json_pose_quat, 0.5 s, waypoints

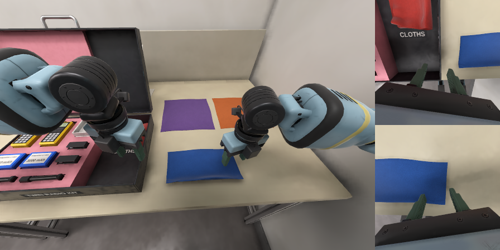R 429 -153 53, 0 1 -100, 31 -95 -1, 58. L 407 157 117, 1 -1 -100, -21 -98 0, 49. Base. Head 0 45. Camera 218 0 422, 71 0 -71, 0 -100 0
{"right": {"position": [0.429, -0.153, 0.053], "rotation": [0.003, -0.987, -0.159, 0.000], "gripper": 0.058}, "left": {"position": [0.407, 0.157, 0.117], "rotation": [0.003, 0.995, -0.103, 0.006], "gripper": 0.049}, "base": [0.000, 0.000, 0.000], "head": [0.000, 0.787]}

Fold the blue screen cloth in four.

{"right": {"position": [0.437, -0.151, 0.051], "rotation": [0.002, -1.000, -0.028, 0.000]}, "left": {"position": [0.412, 0.184, 0.120], "rotation": [0.002, 1.000, 0.030, 0.007], "gripper": 0.048}}
